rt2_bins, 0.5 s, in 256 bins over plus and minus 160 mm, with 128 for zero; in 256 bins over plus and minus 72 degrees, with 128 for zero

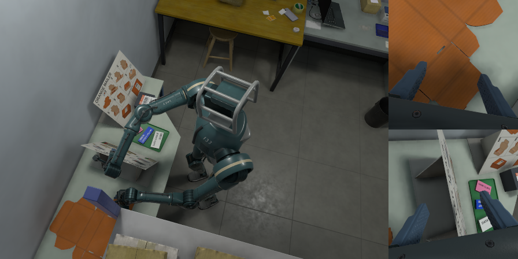R 580 -108 278, 6 -63 -77, -56 -66 50, 78. L 634 106 114, 50 -9 -86, -19 -98 -1, 78. Base. Camera 408 484 1671, -20 -39 -90, -94 34 5

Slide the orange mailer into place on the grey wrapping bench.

0 119 114 91 128 128 129 200 130 131 87 128 128 129 79 128 128 128
